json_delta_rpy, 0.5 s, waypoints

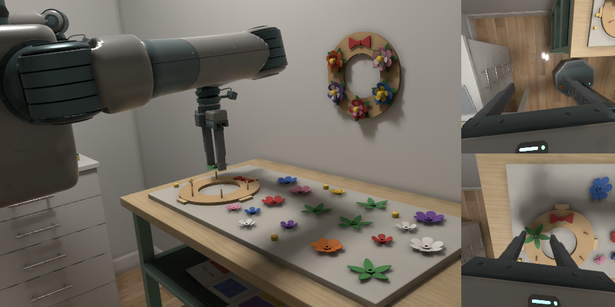R 607 88 73, 1 0 -100, -25 -97 0, 64. L 353 475 274, 0 0 -100, 0 -100 0, 128. Base. Camera -174 -881 401, 64 73 -23, 74 -67 -9

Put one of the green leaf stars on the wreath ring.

{"right": {"position": {"x": -1.9, "y": -0.1, "z": -3.8}, "rotation": {"roll": 0.1, "pitch": 0.6, "yaw": 0.0}, "grip": 0.49}, "left": {"position": {"x": -0.1, "y": -0.2, "z": 0.2}, "rotation": {"roll": 0.1, "pitch": 0.0, "yaw": 0.0}}, "base": {"forward": 0.0, "left": 0.2, "turn_left": 0.0}}
